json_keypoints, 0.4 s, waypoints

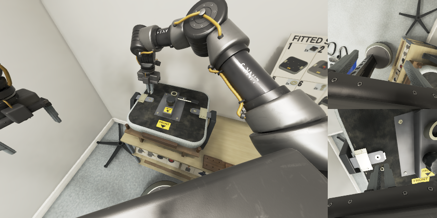R 627 -73 328, -1 0 -100, -56 -83 0, 10. L 378 314 452, -11 12 -99, 81 -57 -16, 110. Base. Head -15 50. Camera 125 -19 752, 62 -17 -77, -26 -97 0
{"right": {"points": [627.8, -73.0, 447.9, 635.1, -60.4, 327.8, 618.5, -84.8, 327.9]}, "left": {"points": [391.2, 299.5, 570.8, 430.2, 277.4, 441.9, 325.1, 351.0, 463.1]}, "base": [0.0, 0.0, 0.000], "head": [-0.262, 0.872]}

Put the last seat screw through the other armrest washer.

{"right": {"points": [637.4, -65.0, 407.9, 642.7, -56.7, 287.9, 631.5, -73.3, 287.9]}, "left": {"points": [391.9, 299.4, 571.5, 430.7, 276.2, 442.7, 325.6, 349.9, 463.4]}, "head": [-0.277, 0.877]}
